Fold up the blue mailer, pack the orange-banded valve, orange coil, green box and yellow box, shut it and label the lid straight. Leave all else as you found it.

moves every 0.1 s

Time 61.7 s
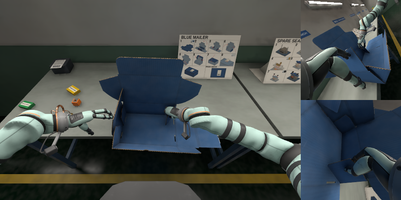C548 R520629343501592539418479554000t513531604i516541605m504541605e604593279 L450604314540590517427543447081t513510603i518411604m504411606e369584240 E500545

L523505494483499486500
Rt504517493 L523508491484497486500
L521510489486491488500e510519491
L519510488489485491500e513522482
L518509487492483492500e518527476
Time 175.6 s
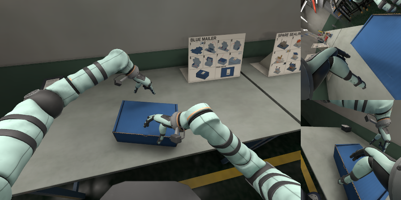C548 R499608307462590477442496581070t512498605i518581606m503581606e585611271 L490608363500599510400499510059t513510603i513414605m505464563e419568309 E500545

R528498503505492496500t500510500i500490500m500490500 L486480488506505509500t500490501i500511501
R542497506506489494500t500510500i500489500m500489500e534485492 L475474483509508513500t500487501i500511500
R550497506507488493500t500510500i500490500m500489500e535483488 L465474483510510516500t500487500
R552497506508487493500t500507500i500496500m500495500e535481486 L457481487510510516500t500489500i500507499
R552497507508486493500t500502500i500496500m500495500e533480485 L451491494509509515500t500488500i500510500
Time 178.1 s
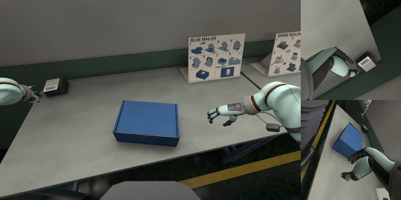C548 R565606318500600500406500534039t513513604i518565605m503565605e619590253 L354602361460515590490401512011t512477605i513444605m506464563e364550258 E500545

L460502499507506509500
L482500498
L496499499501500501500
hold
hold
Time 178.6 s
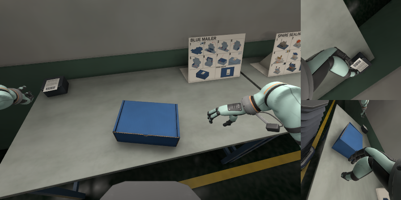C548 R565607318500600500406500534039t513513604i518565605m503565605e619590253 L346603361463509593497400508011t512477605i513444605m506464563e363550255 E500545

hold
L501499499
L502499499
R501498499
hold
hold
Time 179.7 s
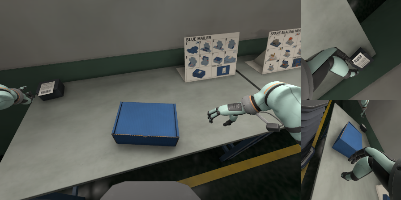C548 R565606319500600500406499534039t513513604i518565605m503565605e619589254 L346602361463509592497400508011t512477605i513444605m506464563e363550255 E500545

hold
hold
hold
hold
hold
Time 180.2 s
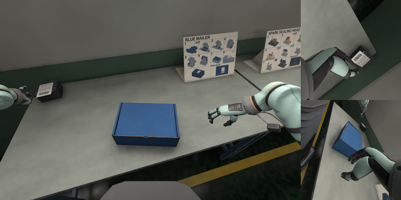C548 R565606318499600501406499534039t513513604i518565605m503565605e618589253 L346602361463508592497400508011t512477605i513444605m506464563e362550256 E500545

hold
hold
hold
hold
hold
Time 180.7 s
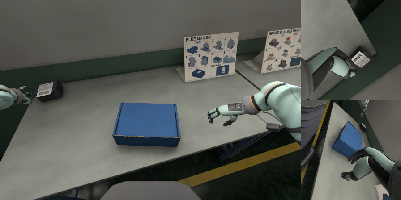C548 R566606318500600500406500534039t513513604i518565605m503565605e619589253 L347603361463509592497400508011t512477605i513444605m506464563e364550255 E500545

L500511502
L497527506
L494536509
L493539510
L494536512
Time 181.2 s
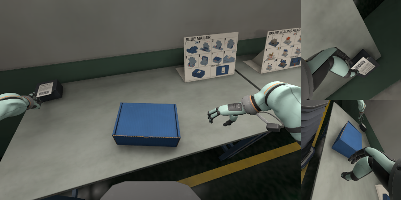C548 R566606318500600500406500534039t513513604i518565605m503565605e619589253 L344620366463509593496400508011t512477605i513444605m506464563e366561261 E500545

L494529515
L493518516
L493508517
L493503518
L493501517
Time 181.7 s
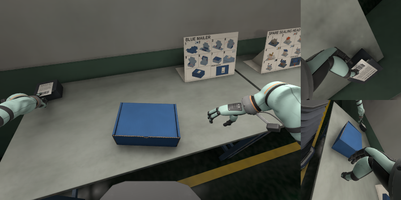C548 R566606318500600500406500534039t513513604i518565605m503565605e619589253 L340628376463509593497400508011t512477605i513444605m506464563e373570273 E500545

L496499509
L499498502
hold
hold
hold
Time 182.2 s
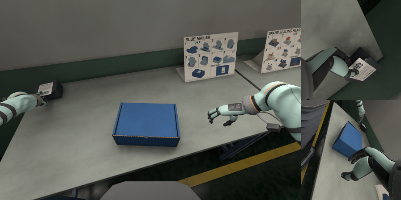C548 R566606318500600500406500534039t513513604i518565605m503565605e619589253 L339628377463509592497400508011t512477605i513444605m506464563e375571276 E500545

hold
Lt500493500i500504501
hold
Li500505500
Lt500494500i501507500
Lt500495500i501507500
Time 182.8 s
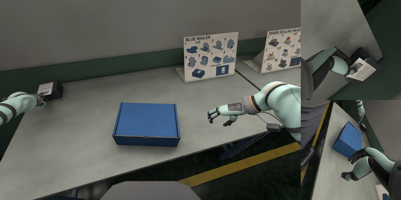C548 R566606318500600500406500534039t513513604i518565605m503565605e619589253 L339628377463509592497400508000t513470605i513450606m506464563e375571276 E500545

Lt500495500i501507500
Lt500494500i501507499
Lt500494498i501507498m500500499
Lt501488496i502512496m500500498
Lt502483493i503517493m500500497
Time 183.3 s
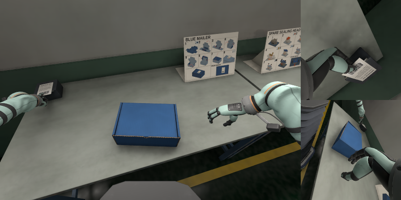C548 R566606318500600500406500534039t513513604i518565605m503565605e619589252 L339628377463509592497400508000t513465605i514456606m506464561e375571276 E500545

Lt502483493i503517492
Lt502482493i503518492m500500497
Li503517492
Lm500500497
Lt502483493
L500498498
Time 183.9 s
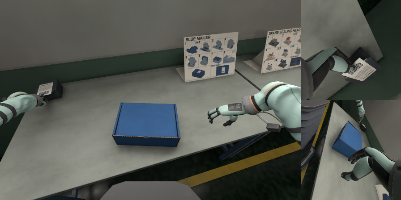C548 R566606318500600500406500534039t513513604i518565605m503565605e619589252 L339628377463509592497400508000t513464605i514457605m506464557e375571276 E500545

Lm500500497
hold
hold
R488498514500497500500 L503491490
R475498530500495500500 L506483483m500499499
R469498538500494500500e475503550 L507469481
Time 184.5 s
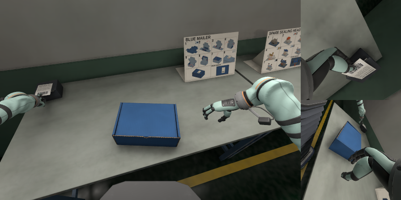C548 R560606325500600500405500531039t513513604i518565605m503565605e616589261 L340625374463509592497400508000t512464605i514457605m506463554e372568271 E500545

R467497541501493500500e469503551 L509457483500501500500
R466497542501493500500e466500549 L516454484
R466497542501493500500e464497546 L525457485500502500500
R467497541501493500500e461494543 L537471488500503500500
R466497541501493501500 L547486491500504500500
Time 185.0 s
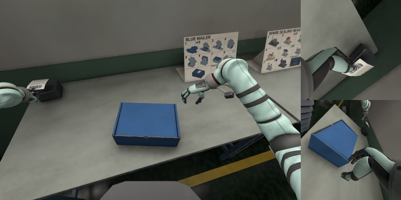C548 R542606348500600499402500517039t513513604i518565605m503565605e598588287 L351605366465509593497400509000t512464605i514457605m506462553e365553260 E500545

R466498542501493501500 L552493493501505500500
R466498541502494500500 L553497494501505499500
R468497539502494500500 L553498494500504499500
R472497534502494500500 L553498493500504500500
R483497519 L553498493500505500500
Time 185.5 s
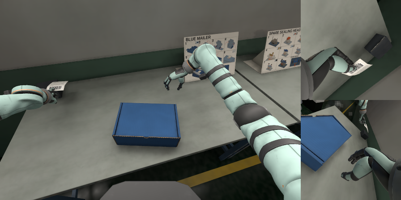C548 R525605370499600499400499505039t513513604i518565605m503565605e573578305 L380604362472509596498400509000t512464605i514457605m506462553e365555260 E500545

L554498493500505500500
R501498499501500500500 L554497493501504500500
L553497494501504500500
L552498494500505500500
L552499494500505500500
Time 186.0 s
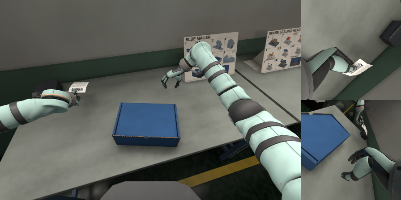C548 R523605371499600500400500504039t513513604i518565605m503565605e571576307 L408604359480509598499400509000t512464605i514457605m506462553e369563269 E500545

L552499494500504499500
L551498494500504499500
L552498493500504500500
L552499493500504500500
L552498493500504500500
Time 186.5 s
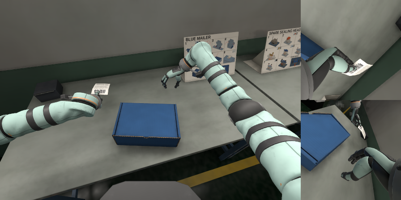C548 R523605371500600500400500504039t513513604i518565605m503565605e571576307 L437604356488509599499400509000t512464605i514457605m506462553e381574282 E500545

L552499493500504500500e534522524
L552499493500504500500e537521523
L552499493500505500500e538517522
L551498494501505500500e539514520
L551498493501504500500
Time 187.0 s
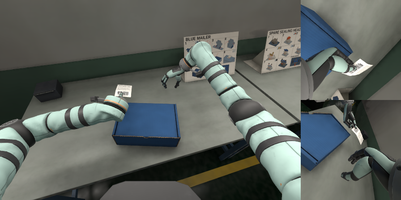C548 R523605371500600500400500504039t513513604i518565605m503565605e571576306 L465604353496509600500400509000t512464605i514457605m506462553e401584294 E500545

L551498493500504500500
L552499493500504499500
L551499493500504499500
L547499493500504500500
L529498495500503500500
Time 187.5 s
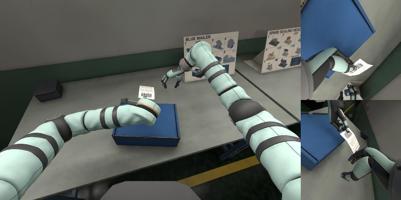C548 R523605371499600500400499504039t513513604i518565605m503565605e571576306 L493604350502509600500400509000t512464605i514457605m506462553e425588301 E500545

hold
hold
hold
L499499499
hold
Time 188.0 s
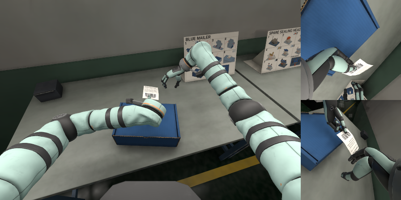C548 R523605371500600500400500504039t513513604i518565605m503565605e571576306 L496604350504509600500400509000t512464605i514457605m506462553e427588301 E500545

Lt504483493
R499498498
hold
hold
hold
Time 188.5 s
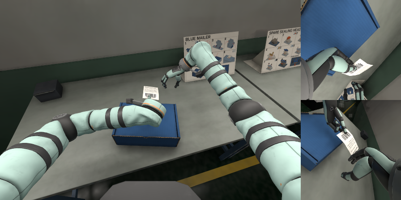C548 R523605371499600500400499504039t513513604i518565605m503565605e571576306 L496604350504509600500400509000t513464605i514457605m506462553e427588301 E500545

B496500500
B484499500
B468499500
B456498500
B451498500
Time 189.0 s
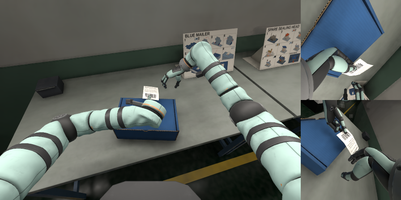C549 R523605369500600499400500504039t513513604i518565605m503565605e572577303 L496604348504509600500400509000t513464605i514457605m506462553e427588298 E500545

B452498500
B460498500
B474499500
hold
hold
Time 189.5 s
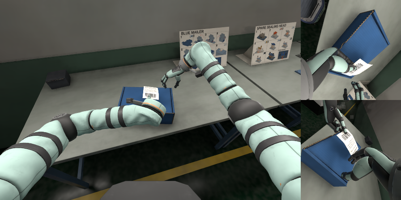C548 R522604373499600500400499504039t513513604i518565605m503565605e570576310 L496604351504508600500400508000t513464605i514457605m506462553e427588305 E500545

hold
hold
hold
hold
hold
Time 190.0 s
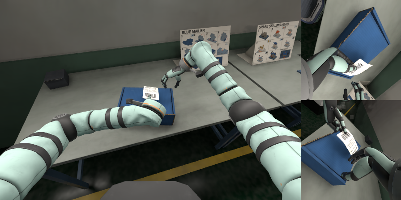C548 R523605371499600500400499504039t513513604i518565605m503565605e571576307 L496604349504509600500400509000t513464605i514457605m506462553e427588302 E500545

hold
hold
hold
L498504501495500500500
R498498497 L496510503490499501500
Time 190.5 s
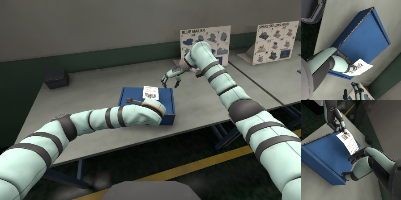C548 R523605371499600500400499504039t513513604i518565605m503565605e571576306 L495605350504512599500401512000t513464605i514457605m506462553e427588301 E500545

R486502497 L497512503490499501500
R472506497 L498512501492500500500
R462508498 L498512499494500500500
R458509498 L498511497496500500500
R458510497501500500500 L499506497
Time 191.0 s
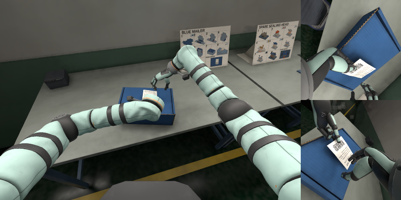C548 R507609371500600499400500504039t513513604i518565605m503565605e561577308 L494613351503526597501403526000t513464605i514457605m506462553e427589301 E500545

R462511496
R476513497
R491516498
R498513498
R500508498
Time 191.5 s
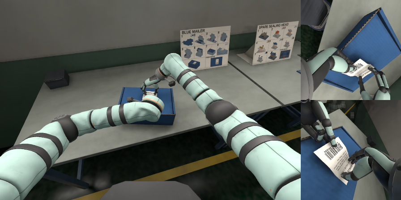C548 R496617370499600500400499504039t513513604i518565605m503565605e553578307 L494614351503526597501403526000t513464605i514457605m506462553e427589301 E500545

R501503499
Rm500501501
R501502499
hold
Rm500502501 Lt502487495i502513495
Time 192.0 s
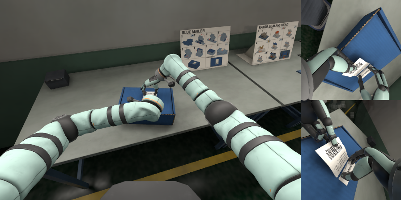C548 R496617370499600500400499504039t513513604i518565605m503564605e552578308 L494614351503526597501403526000t513464605i514457605m506462553e427589301 E500545

Lt501495499i501504499
Lt500501500i500499500
Lt500501500i500499500
Lt500502500i500498500
Rt500500501m500503502 Lt500502499i499496500
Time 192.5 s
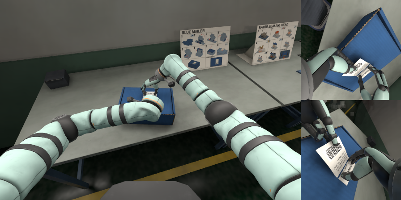C548 R496617371499600501400499504039t513513604i518565605m503565605e552578308 L494614351503526597501403526000t513467605i514457605m506463553e427589301 E500545

Lt500505499i499492500m500500501
Lt500509499i498486499m500501505
Lt500508499i499485497m500501506
Lt500504500i499487497m500502504
Rm500504501 Lm500501503
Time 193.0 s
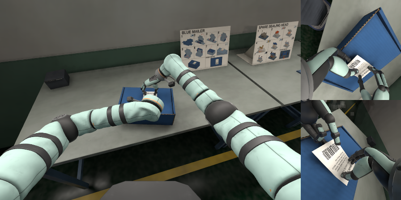C548 R496617370499600501400499504039t513513605i518565605m504564605e552578308 L494614351503526597501403526010t513475604i513441604m506464559e427589301 E500545

L500495498m500500504
L500493497i499499500
Rt499499499 L501494498i500503501
Rm499504501 Li500505501
Rm499505501 Li500506501
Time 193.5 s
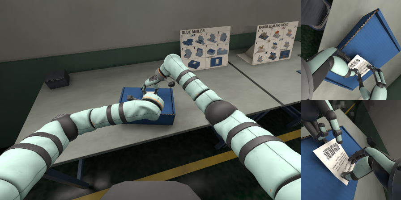C548 R496617370499600501400499504039t513513604i518565605m504565605e552578308 L495612351503526597501403526010t513475604i512440604m506464562e427588302 E500545

Li500505501
L500499499i500505500
Li500504500
hold
L499500500i500503500
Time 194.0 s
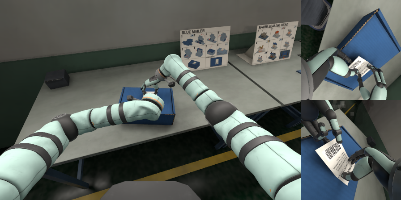C548 R496617370499600501400499504039t512513604i518565605m503565605e552579308 L494612351503526597501403526007t513475605i513446605m506464562e427588302 E500545

hold
Rt500499501
Rm500505502
Li499500500
L499498496i500499500
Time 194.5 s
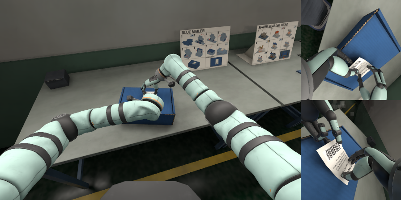C548 R496617371499600501400499504039t513514605i518565605m503565605e552578308 L494612351503526597501403526007t513475605i513448605m506464562e427588302 E500545

Rt500498500 L499498490
L500499486i500499500
L500498485
L495495479
L488491469500501500500
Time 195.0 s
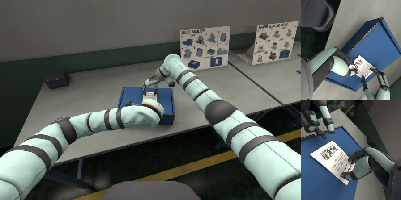C548 R496617371499600501400499504039t513514605i518565605m503565605e552578308 L493611343503526597501403526007t513475604i513447605m506464562e425591300 E500545

R501500499t500498500m500505501 L476487471500504500500
R500496499 L460486484500506500500e457497489
R499495489t500499500 L451487495500507501500e445490485
R498496472t500501500m500499500 L447487498500508501500e441484479
R500500468m500497499 L448486497500508500500e440480473
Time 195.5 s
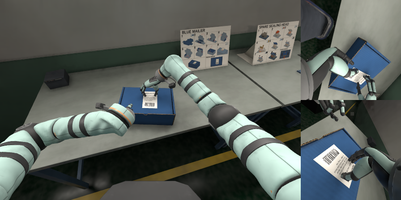C548 R496616365500600501400500504042t513512605i518565605m503570606e557583304 L473605334514526595504403526007t513475604i513447605m506464562e402588291 E500545

R501505481m500496499 L449486496500508500500e441476467
R501506494 L451486497500508501500e447473463
L454487499500507501500e455472461
R501500500 L467491500500505500500
R502496500m500499500 L486496500
